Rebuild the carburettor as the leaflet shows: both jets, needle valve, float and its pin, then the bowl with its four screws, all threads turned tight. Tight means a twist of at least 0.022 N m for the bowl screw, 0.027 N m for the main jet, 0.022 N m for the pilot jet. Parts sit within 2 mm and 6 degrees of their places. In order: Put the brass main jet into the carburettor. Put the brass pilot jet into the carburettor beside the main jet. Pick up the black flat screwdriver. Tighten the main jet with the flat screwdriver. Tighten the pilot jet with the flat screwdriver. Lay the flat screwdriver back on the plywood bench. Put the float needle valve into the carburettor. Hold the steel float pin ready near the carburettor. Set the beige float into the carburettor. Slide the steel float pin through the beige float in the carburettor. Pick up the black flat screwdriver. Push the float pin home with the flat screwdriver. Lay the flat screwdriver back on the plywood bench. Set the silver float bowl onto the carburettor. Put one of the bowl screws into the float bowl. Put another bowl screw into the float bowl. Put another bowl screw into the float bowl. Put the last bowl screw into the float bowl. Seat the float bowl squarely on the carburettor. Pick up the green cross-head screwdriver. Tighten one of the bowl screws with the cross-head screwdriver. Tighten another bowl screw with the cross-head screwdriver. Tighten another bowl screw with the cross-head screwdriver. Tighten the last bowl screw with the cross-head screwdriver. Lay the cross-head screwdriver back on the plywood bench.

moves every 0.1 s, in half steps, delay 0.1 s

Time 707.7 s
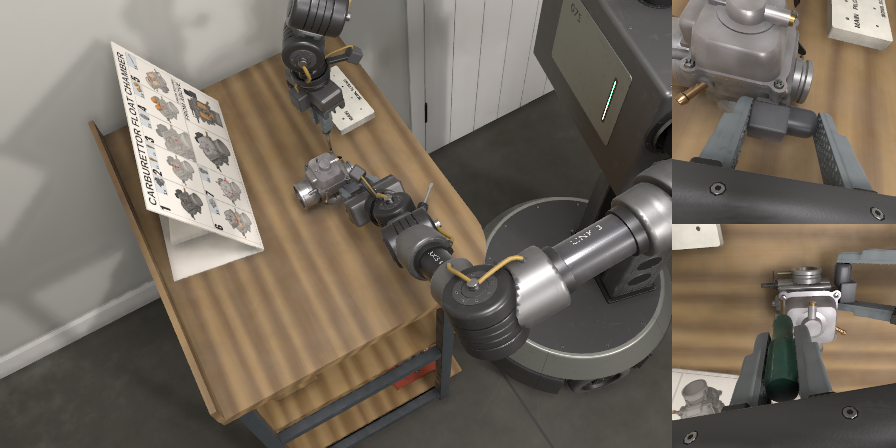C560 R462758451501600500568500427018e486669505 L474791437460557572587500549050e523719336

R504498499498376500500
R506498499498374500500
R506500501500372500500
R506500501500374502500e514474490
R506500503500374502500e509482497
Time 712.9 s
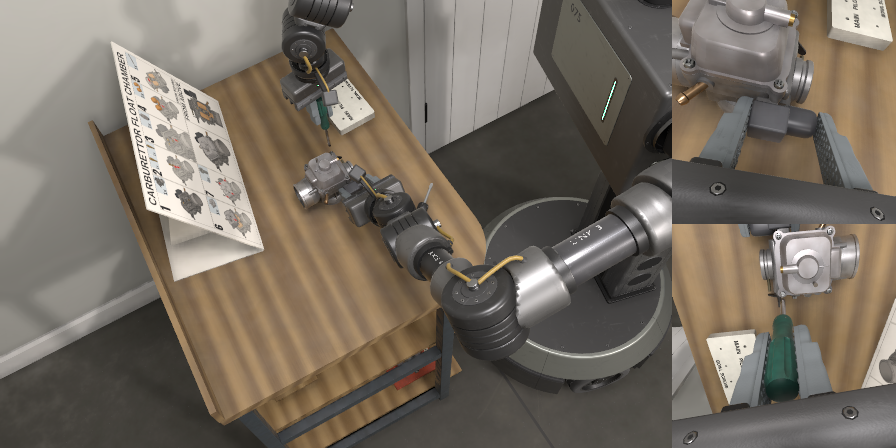C560 R462753453500600500420500440018e490662505 L474791437460557572587500549050e523719336

R500498500
hold
hold
hold
R502520500500512500500
R502536500500522500500
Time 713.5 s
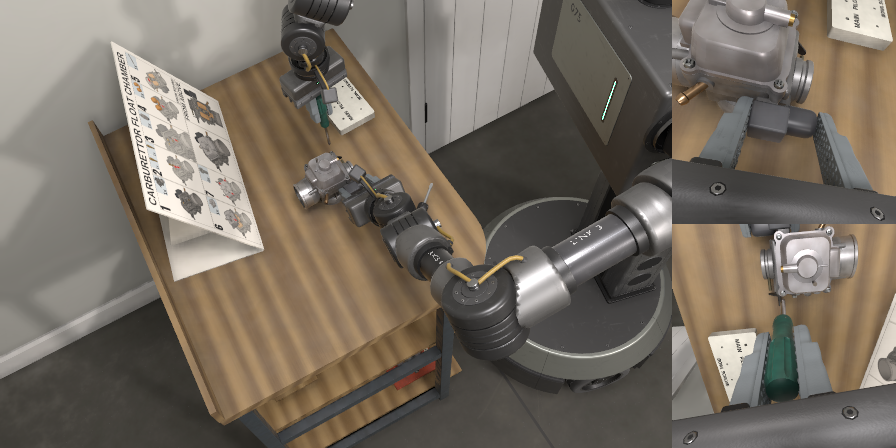C560 R462753453500600500420500440018e490662505 L474791437460557572587500549050e523719336

R502534500500520500500
hold
hold
R502500500
R502502500
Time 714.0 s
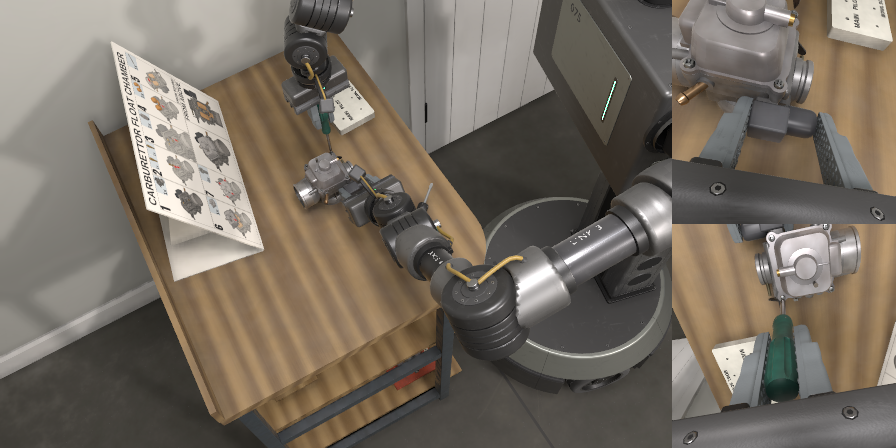C560 R462758453500600500414500449018e489665505 L474791437460557572587500549050e523719336

R500504500
R500506500
R500508500
hold
hold
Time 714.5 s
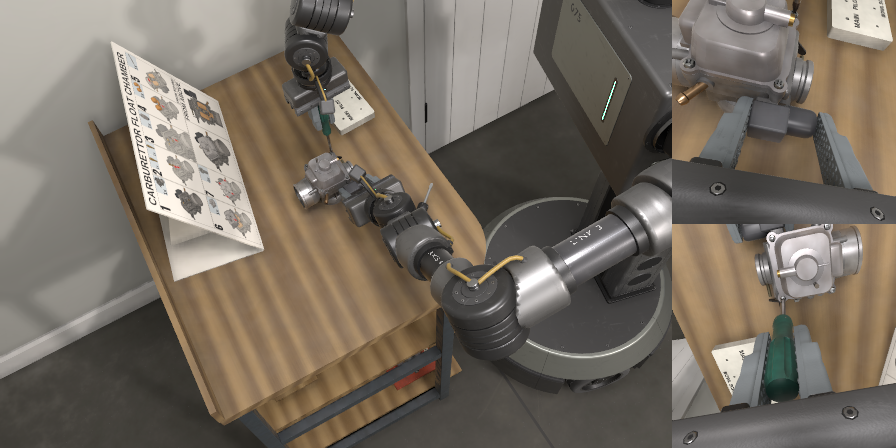C560 R462759453500600500414500449018e488665505 L474791437460557572587500549050e523719336

R500502500
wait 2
R502504500500548500500
R504506501500596500500
R506506501500624500500
R506506501500628500500e490522510
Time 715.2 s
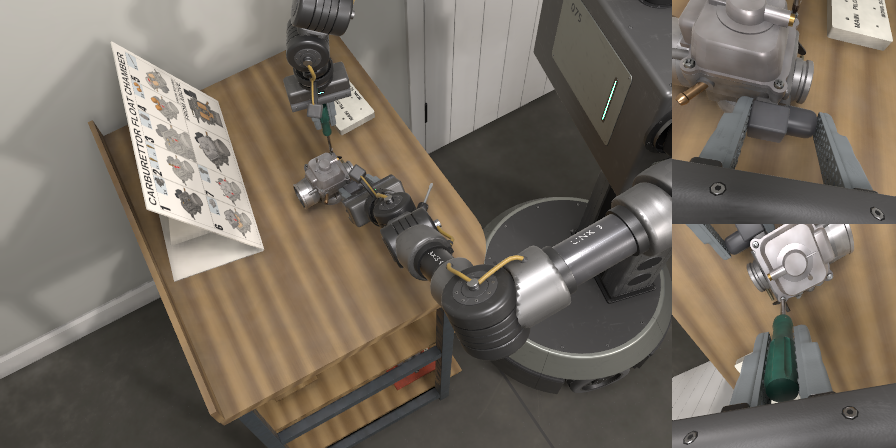C560 R463759453500600500400500496018e487668506 L474791437460557572587500549050e523719336

R506506499500628500500
R507506497500630500500
R505506497498630500500e493516505
R503506496498628498500e498506500
R503506496498630498500
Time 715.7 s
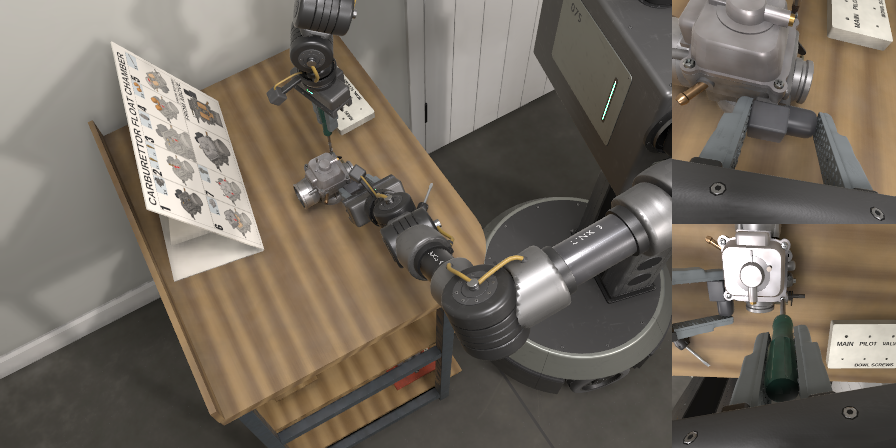C560 R464759452499600500440499580018e486672507 L474791437460557572587500549050e523719336

R503506494500630498500e499504496
R501506494500630500500e499502496
R499506494500630500500e501496494
R499506494500628500500e499504496
R497506495498630498500
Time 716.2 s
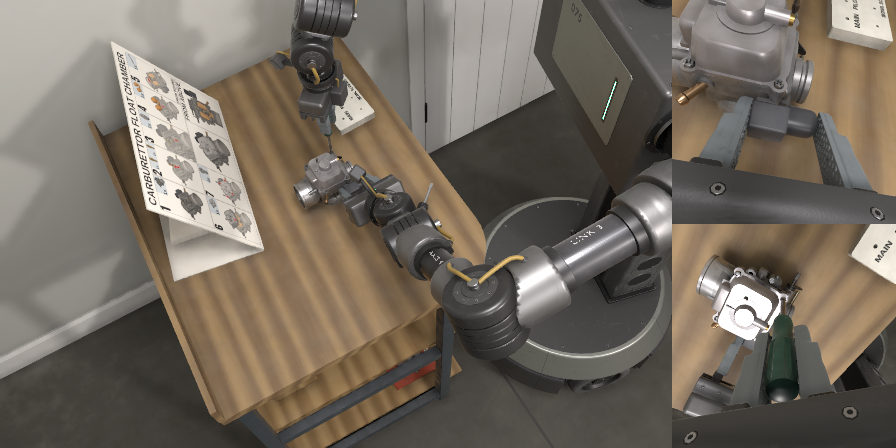C560 R464759451499600500551500586018e486671506 L474791437460557572587500549050e523719337

R497506495498628498500e499504496
R494506497498628500500
R496506497500628500500e501498494
R494506499500630500500e498504498
R494506501498630498500e498502498
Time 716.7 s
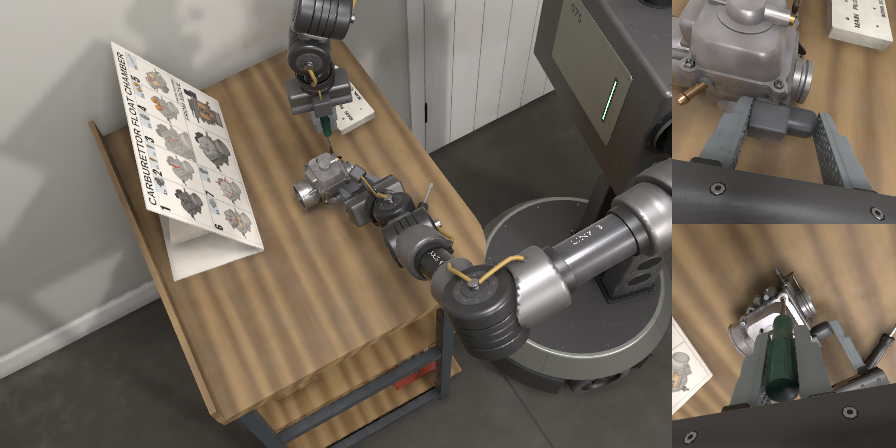C560 R463759450500600500600500497018e486672505 L474791437460557572587500549050e523719336

R494506501498630500500e498504502
R495506503498628500500
R497506504500620500500
R498506502500582500500
R498506502500536500500
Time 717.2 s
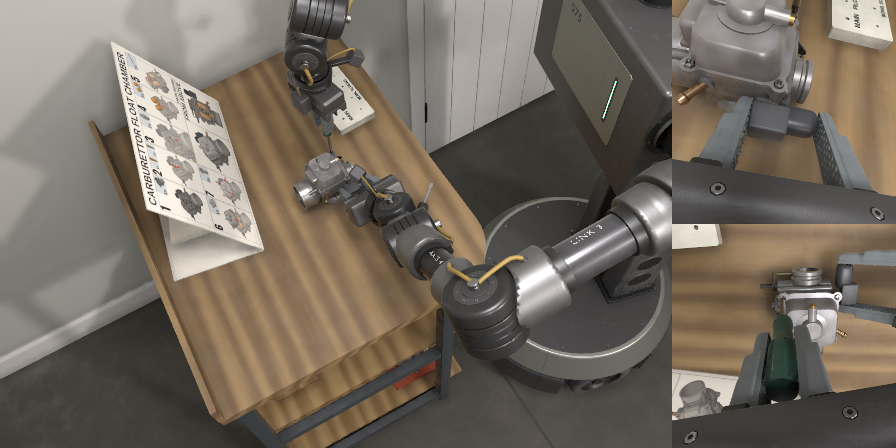C560 R462760451500600500554500416018e484674506 L474791437460557572587500549050e523719336

R500506500
R500504500e502496502
R500500500e504488499
R500494500e506484499
R500490500e509480497
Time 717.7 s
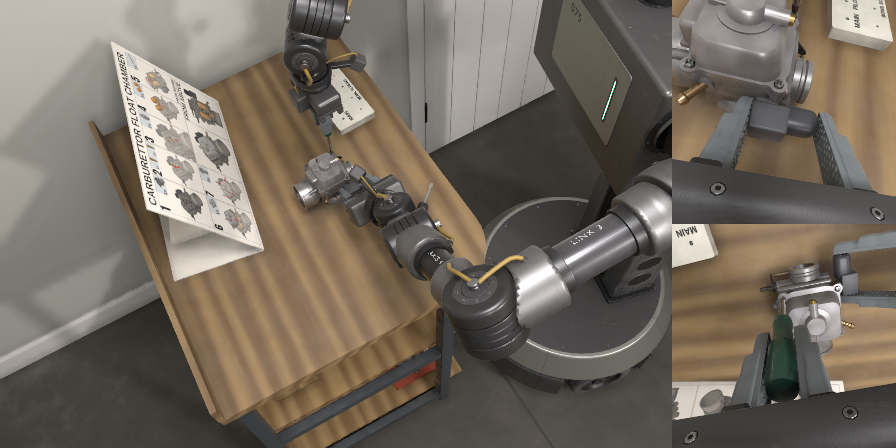C560 R462759451500600500551500414018e485673505 L474791437460557572587500549050e523719336

R500490500500492500500e509480497
R502494498500454500500e509480496
R503498496500408500500
R503500496500380500500
R505500497500374500500
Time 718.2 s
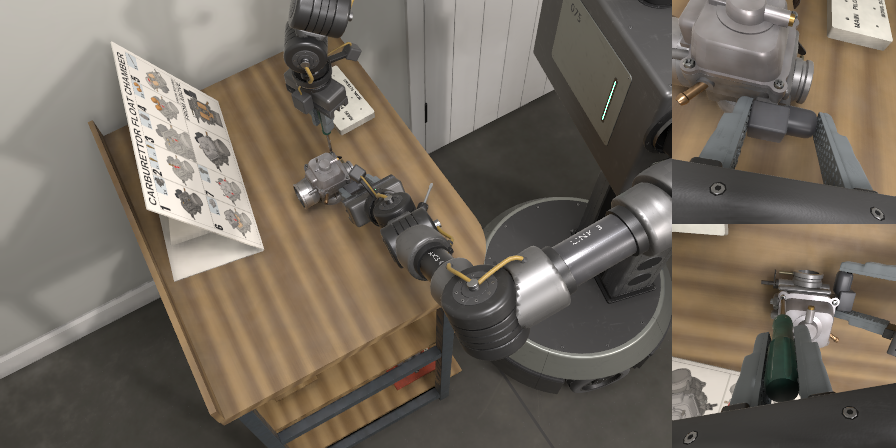C560 R462758451500600500580500441018e487669504 L474791437460557572587500549050e523719336

R506498499500374500500
R506498501500374500500
R506500501500374500500e512476492
R506500503500374500500
R506498503500374500500e506490499
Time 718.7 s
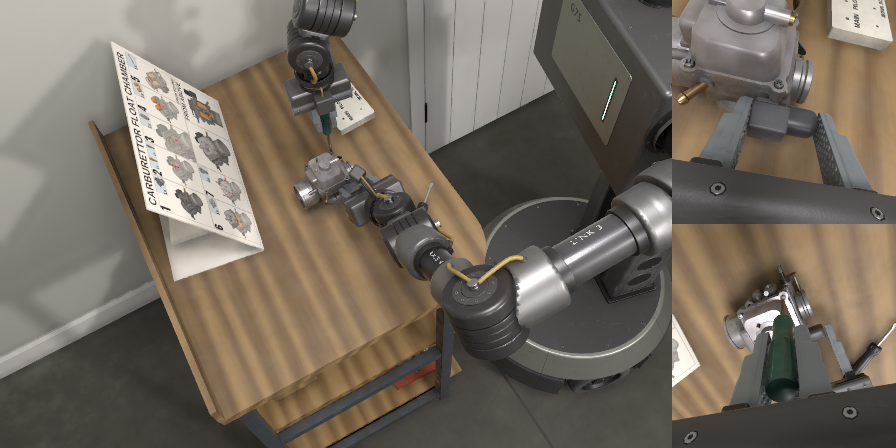C560 R464758451500600500586500550018e489663502 L474791437460557572587500549050e523719336

R503500505500372500500
R503500505500374500500e499502506
R501498504500372500500
R501500504500374500500e497504508
R499500506500372500500
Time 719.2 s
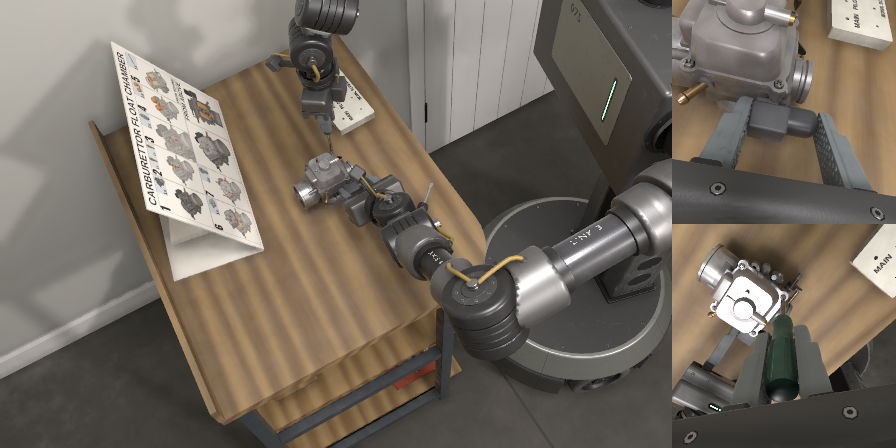C560 R464758452500600500496500600018e490663503 L474791437460557572587500549050e523719336

R499500506500374500500e496506509
R497498506500374500500
R497500504500374500500e497506508
R497500504500374500500
R495500503498374500500e497506506
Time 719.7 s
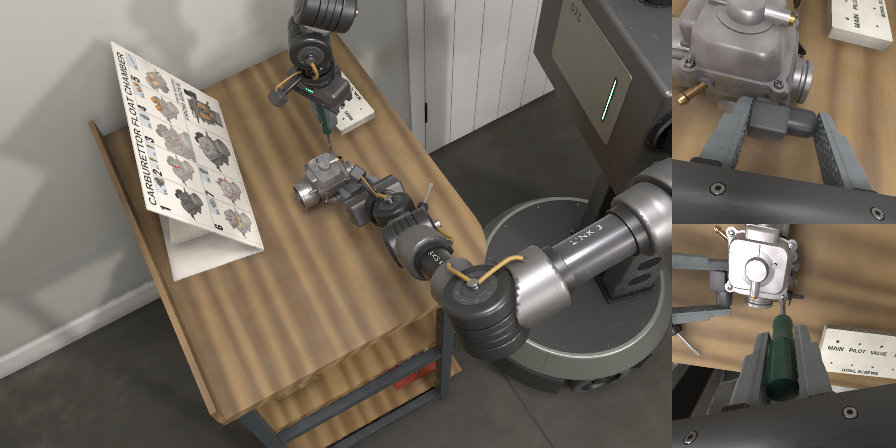C560 R464758453500600500416500554018e490663504 L474791437460557572587500549050e523719336

R495498503500374500500
R494500499500372500500e500500498
R494498497500380500500e496506497
R496500499500420500500
hold
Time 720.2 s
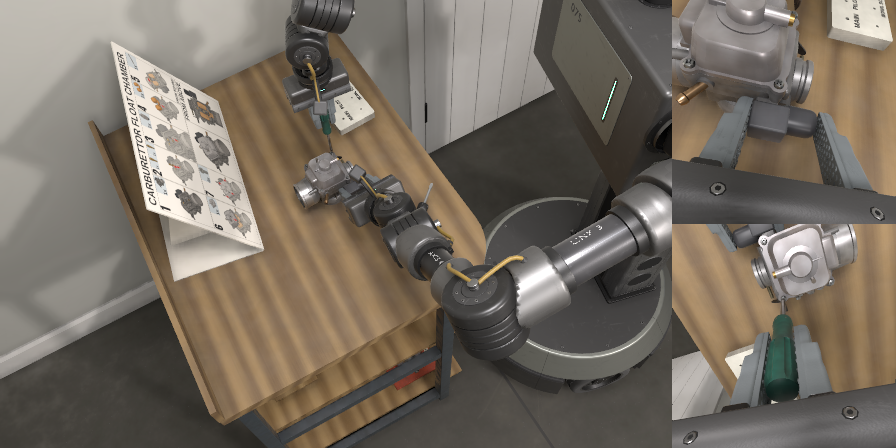C560 R462758453500600500410500456018e489663504 L474791437460557572587500549050e523719336

R502502502500494500500
hold
R500502500
R500502500
R500506500
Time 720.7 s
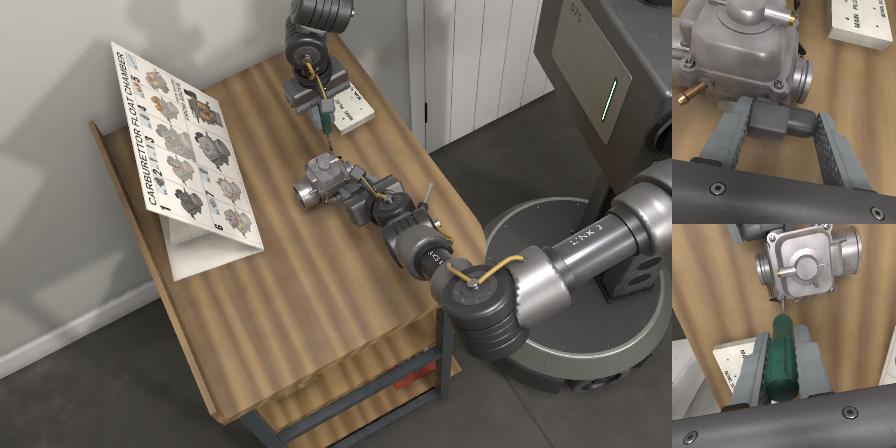C560 R462759453500600500414500450018e489664505 L474791437460557572587500549050e523719336

R500508500
R500508500
hold
hold
R504504501500546500500
R506506501500594500500
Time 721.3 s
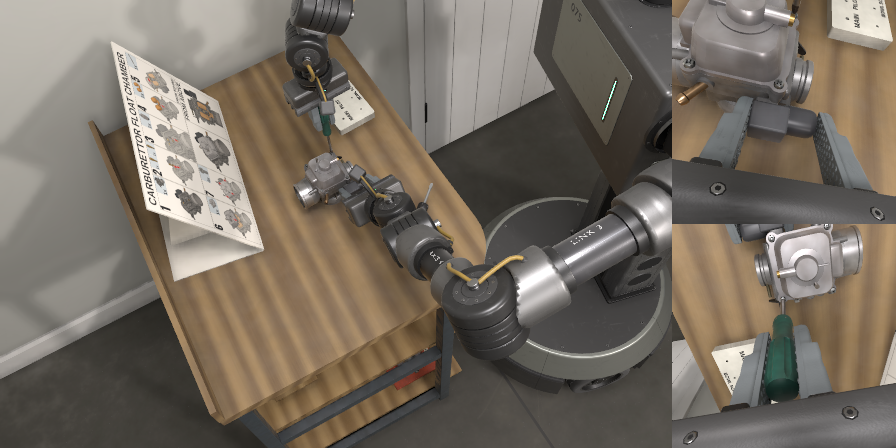C560 R462760453500600500414500450018e489665504 L474791437460557572587500549050e523719336

R506506501500624500500
R506506501500626498500
R506506499498628498500
R505506497500628498500
R505506497500628500500e491520503
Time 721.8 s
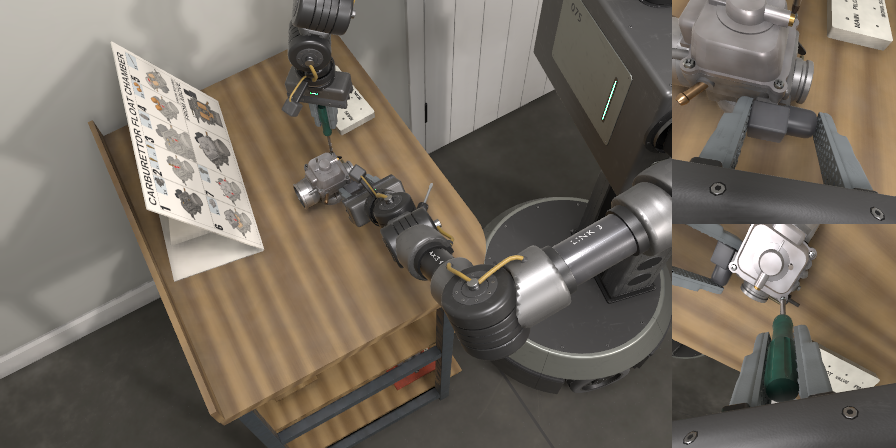C560 R464760453500600500412500548018e486671507 L474791437460557572587500549050e523719336

R505506495500630500500e498506498
R503506494498630500500
R501506494498628498500e501498496
R499506494498628498500
R501506494500626500500e499502496
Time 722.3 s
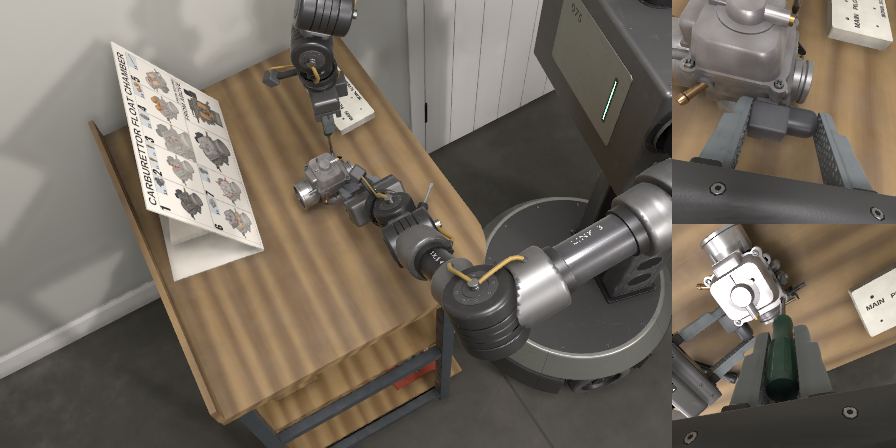C560 R464760452500600500501500600018e485672506 L474791437460558571587500549050e523719336

R499506494500626500500e499504496
R497506495498630500500
R497504495498628498500e501500496
R494504497500630500500
R494504497500630500500e501500496
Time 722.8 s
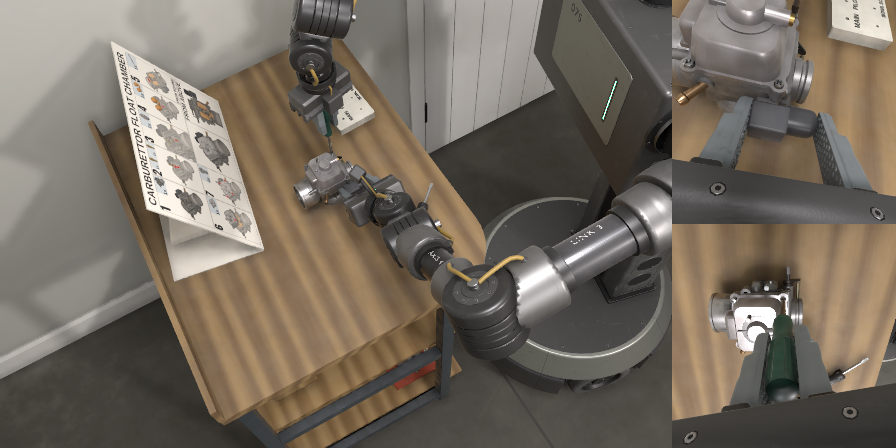C560 R464760451500600500588500548018e485672505 L474791437460557572587500549050e523719336

R494504499500628500500e498502498
R494504501498628500500e498504502
R496504501498628500500e500500502
R495504503500630500500
R497504504500620500500e495512505
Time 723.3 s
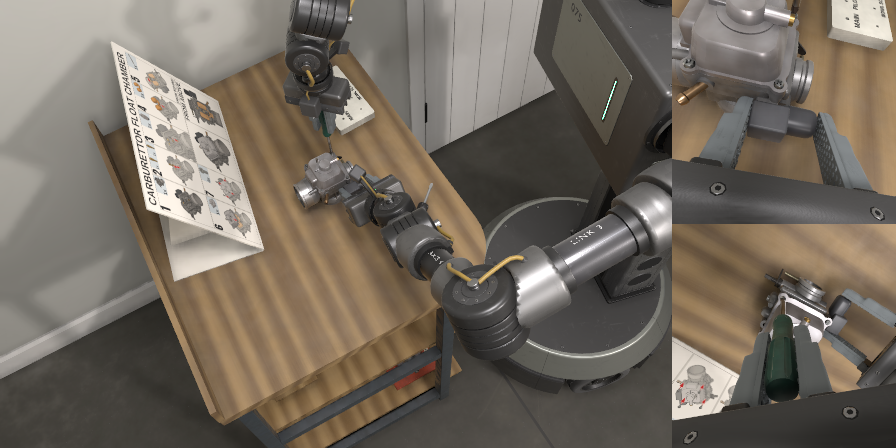C560 R462760451500600500584500446018e485672505 L474791437460557572587500549050e523719336

R498504502500580500500
R500504502498536500500
hold
R500504500
R500498500
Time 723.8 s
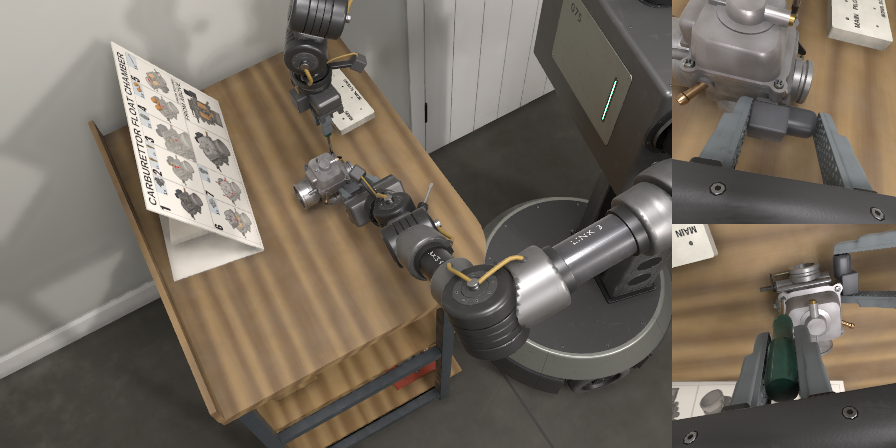C560 R462760451499600500551500414018e485674506 L474791437460557572587500549050e523719336

R500492500e498506502
R500490500e498506502
R500492500500492500500
R502496498500452500500
R503498496500408500500e508480491
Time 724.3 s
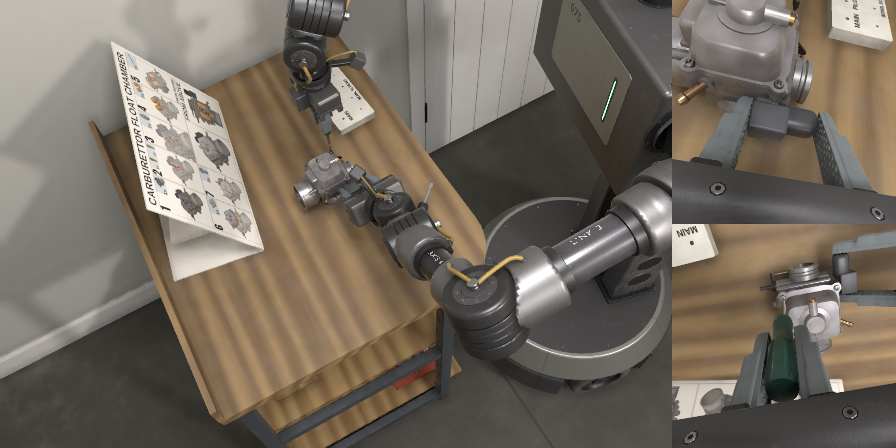C560 R462758451500600500554500416018e485674506 L474791437460557572587500549050e523719336

R505500497500380500500
R505498497500376500500
R507498497500374500500e512476492
R506498499500374500500
R506498501500372500500
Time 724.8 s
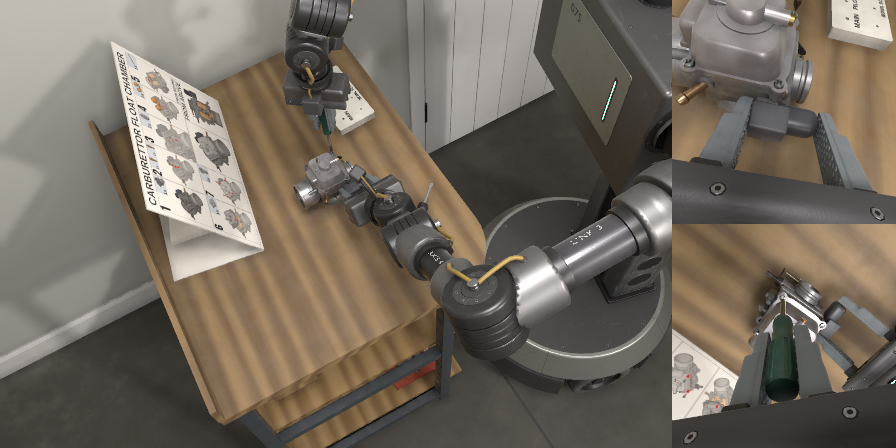C560 R463758450500600500600500500018e487668504 L474791437460557572587500549050e523719336

R506500503500372500500e511474494
R504500503500374502500
R503500505500374500500
R503498505500374500500
R503498507500372500500e506492503
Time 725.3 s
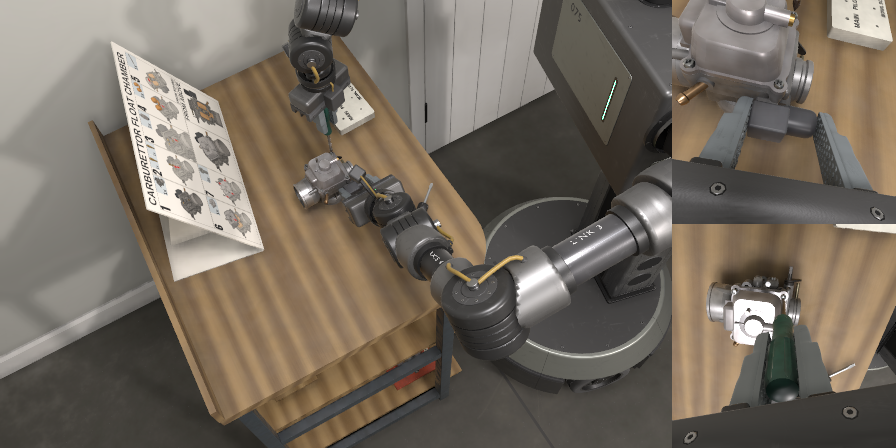C560 R464758451500600500558500582018e489664503 L474791437460557572587500549050e523719337

R501500506498374500500e498502510
R499500506500374500500
R497500506500372500500e497504506
R499498504500374500500
R497500504500374500500e496508509
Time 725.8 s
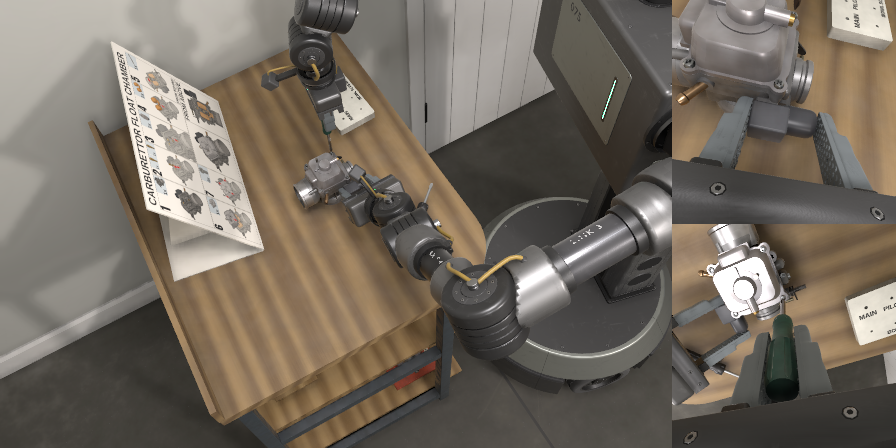C560 R464758452500600500455500590018e490663504 L474791437460557572587500549050e523719336

R495498503500372500500
R495500503500374500500e500502502
R496500501500374500500e500500500
R496500499498374500500
R494500499500380500500e498502498
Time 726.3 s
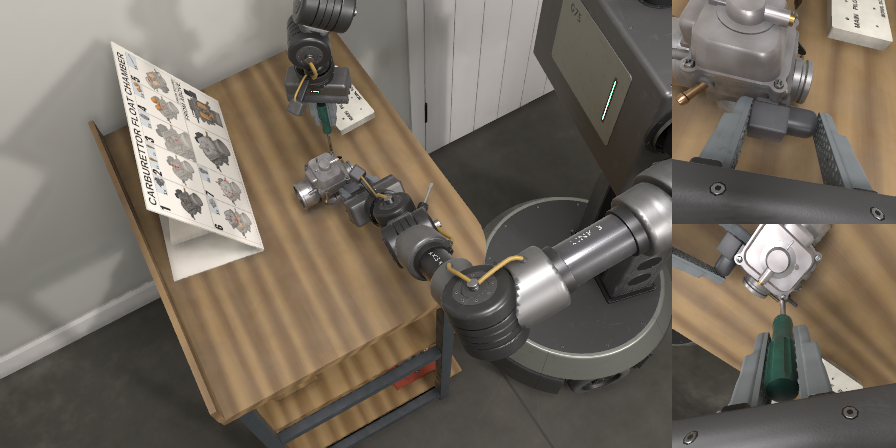C560 R463758453500600500400500504018e490663504 L474791437460557572587500549050e523719336

R496498499500420500500
R498500500500466500500
Re497506504
R500502500500498500500
hold
